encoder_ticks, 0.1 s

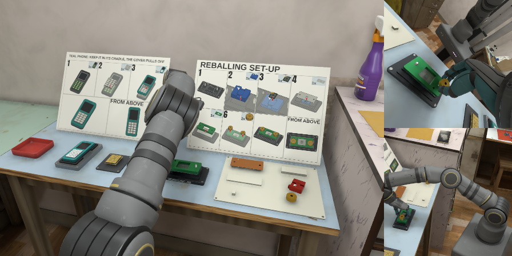R joints -7 58 38 53 -19 112 -159, 450 181 56, 0 0 -100, -96 -29 0, 16, tips 13 24 104, 20 52 105, 6 54 105. Torso joints 429. Base. Camera -111 -244 504, 75 47 -46, 53 -85 -1
1965,2708,2476,2648,1835,3327,243,16,13,24,104,20,52,105,6,54,105,429,0,0,2048

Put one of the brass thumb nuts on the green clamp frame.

1969,2706,2475,2654,1834,3324,242,1,15,40,99,19,45,103,5,44,102,429,0,0,2048
